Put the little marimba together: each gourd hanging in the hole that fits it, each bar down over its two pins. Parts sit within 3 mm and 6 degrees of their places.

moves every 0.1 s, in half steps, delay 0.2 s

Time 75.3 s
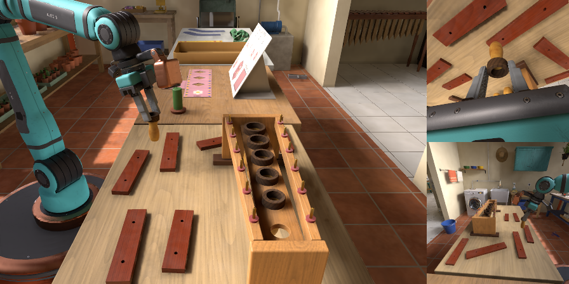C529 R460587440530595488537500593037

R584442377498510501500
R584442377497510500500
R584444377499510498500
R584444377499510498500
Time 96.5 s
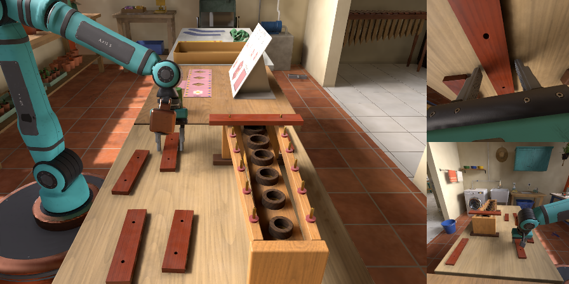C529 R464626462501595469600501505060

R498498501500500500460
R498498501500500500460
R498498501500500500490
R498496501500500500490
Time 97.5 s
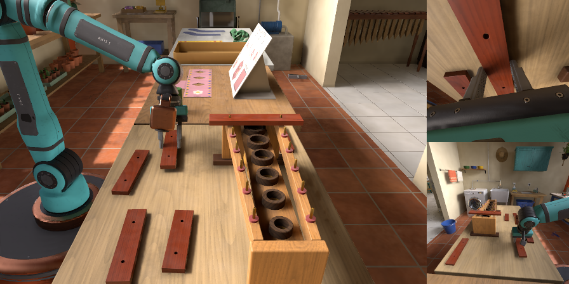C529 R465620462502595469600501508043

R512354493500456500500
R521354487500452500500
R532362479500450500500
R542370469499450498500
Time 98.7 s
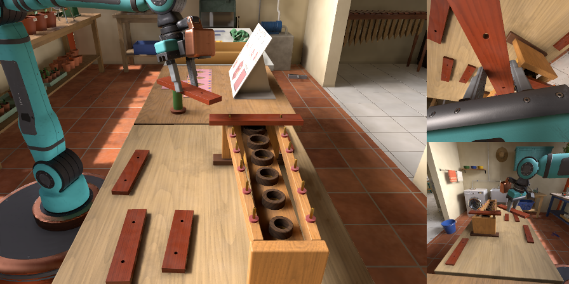C529 R484569448522595479568501574043

R597472427499448498500
R601482424499448498500
R604494419499448498500
R606506418500448500500
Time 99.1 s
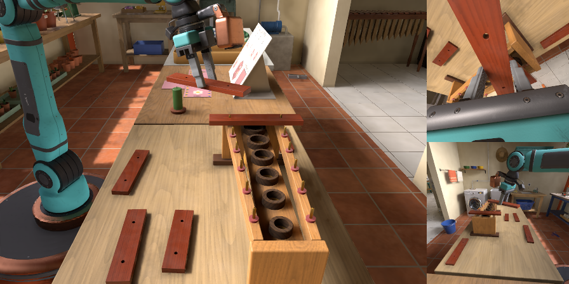C529 R499563437528595486545500590043

R608524417500450500500
R605542421500452500500
R588560434500458497500
R565570450500466497500
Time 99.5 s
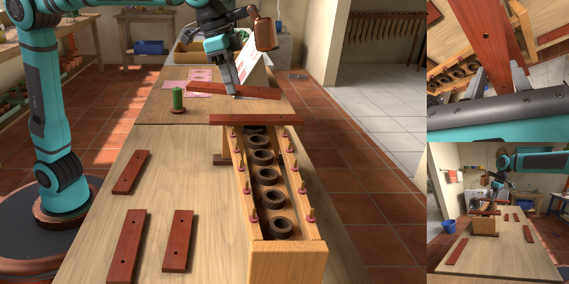C529 R515565425530595494518500598043

R538568470500478497500
R517554485499486498500
R505536496
hold
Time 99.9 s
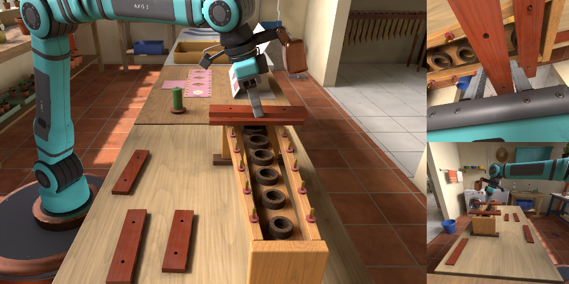C529 R526575417531595500501499600043

hold
R500498503500500500500
hold
hold
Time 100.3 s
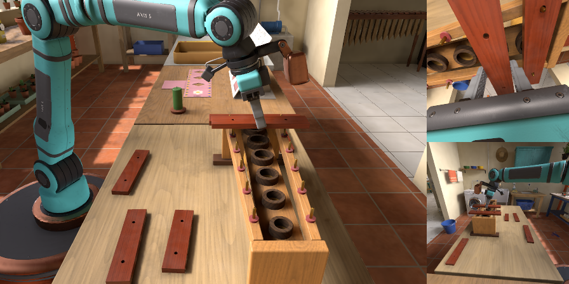C529 R526579416532595500499500600043

hold
hold
R495494504
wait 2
R497500502
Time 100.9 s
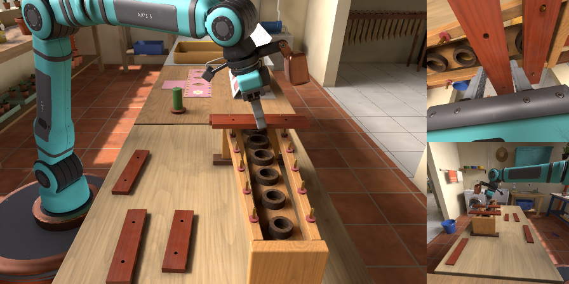C529 R526579416531595501499500600043

R498504504
R498510504
R497514502
R498518501
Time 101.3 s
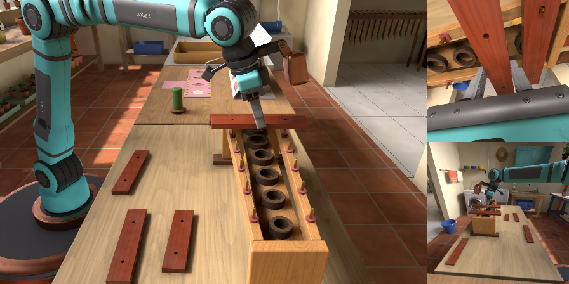C529 R526580417531595501499500600043

R498522501
R498522501
R497522502
R497514502
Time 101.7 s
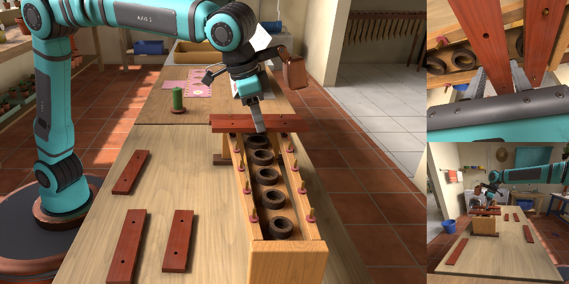C529 R526583417531595501499500600043

R497508502
hold
hold
hold
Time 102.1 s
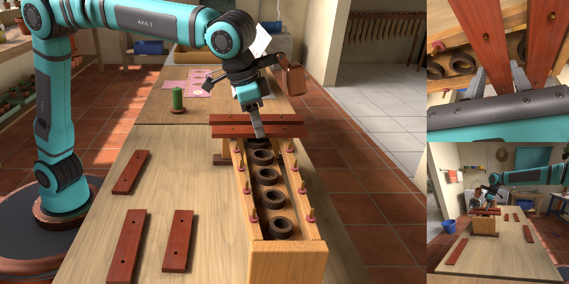C529 R526586417532595500499500600043

R497498502500500500519
hold
hold
R498496501
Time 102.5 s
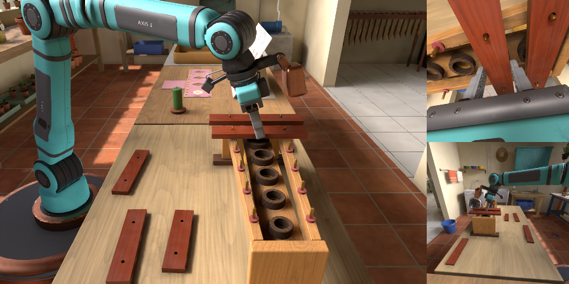C529 R526586417531595500499500600062

R498492501
R491476501
R482456503500502500500
R461436508500512500500
R441426514500524500500
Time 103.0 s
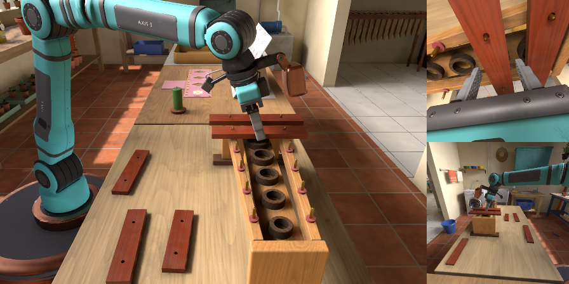C529 R526585417531595501499500600062

R415438522500538500500
R394458528500546500500
R386484531500552500500
R388500532500554500500
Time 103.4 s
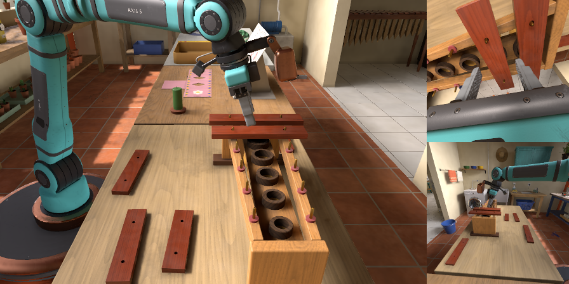C529 R517575419531595497512500599062

R392512532498554501500
R396518531498554501500
R398524530498554501500
R401526527500554500500
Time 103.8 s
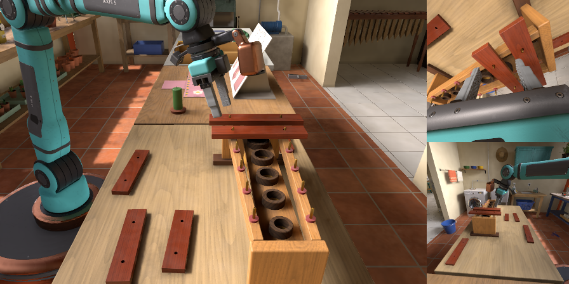C529 R500575423529595488539500592062

R404530528500554500500
R407532526500554500500
R408534527498552501500
R410536526498552501500
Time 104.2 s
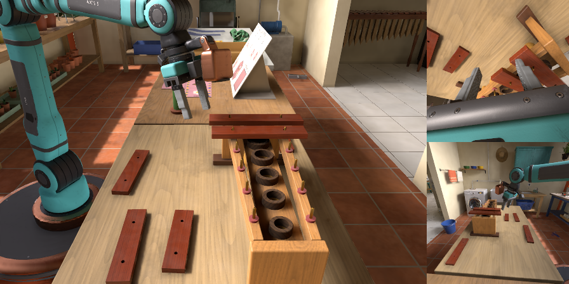C529 R485579427525595480564499577062

R410538526498554501500
R410542526500554500500
R410546526500554500500
R409548524500554500500
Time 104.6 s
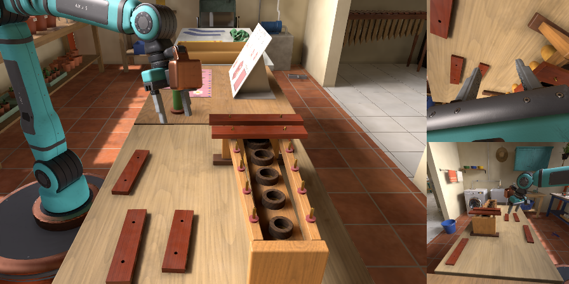C529 R472585431518595474583500556062

R409554524500554500500
R407560526500554500500
R406572524501554502500
R408582523500552503500
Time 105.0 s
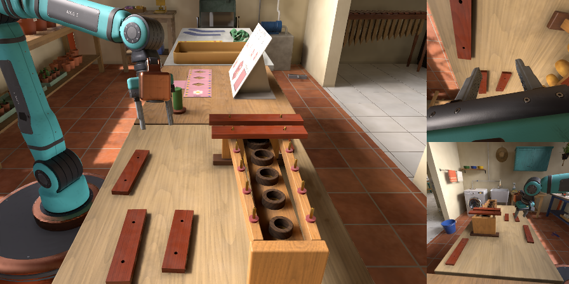C529 R458593435510595470595499530062

R420590516500548503500
R435590510498542501500
R458578501500530500500
R475562496
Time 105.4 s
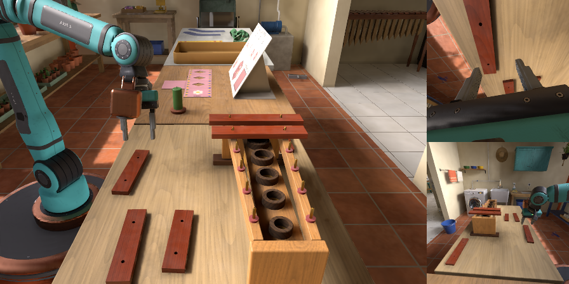C529 R445606438501595468600500503062

R488538494
hold
hold
hold
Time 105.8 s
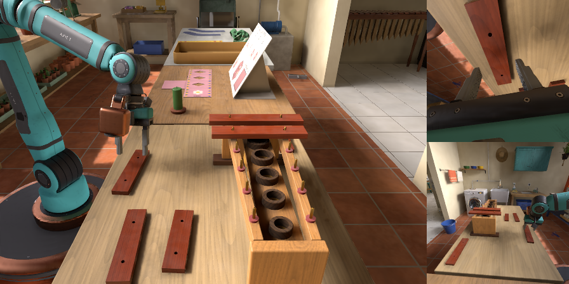C529 R441616438498595468600500493062

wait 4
R500500500
hold
hold
R498514494
R497528490
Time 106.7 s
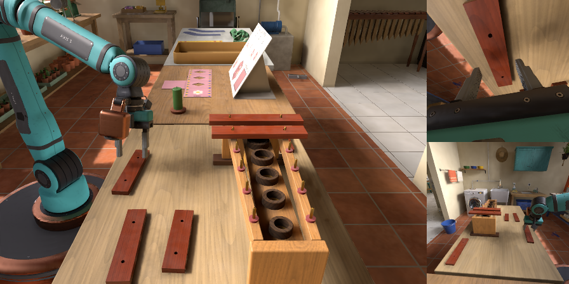C529 R441617437498595468600500493062

R497542485
R498546484
R498540487
R497530490
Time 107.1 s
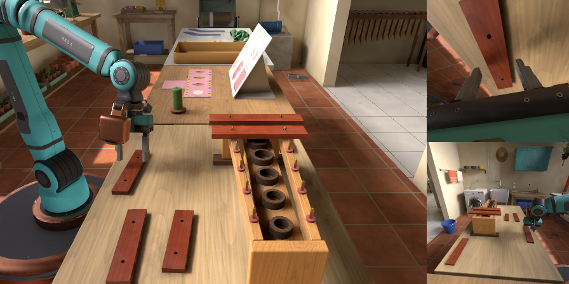C529 R441621436498595469600500493062

hold
hold
hold
hold
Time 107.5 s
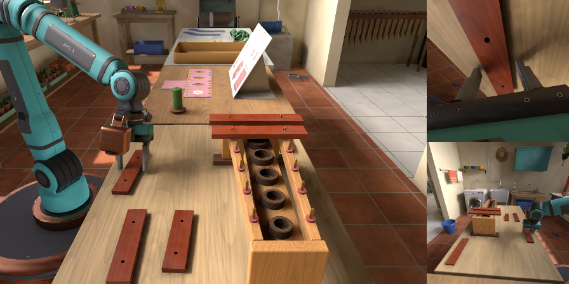C529 R441626434498595469600500493062

R498498501500502500460
R498498501500502500460
R498498501500500500460
R498498501500500500490
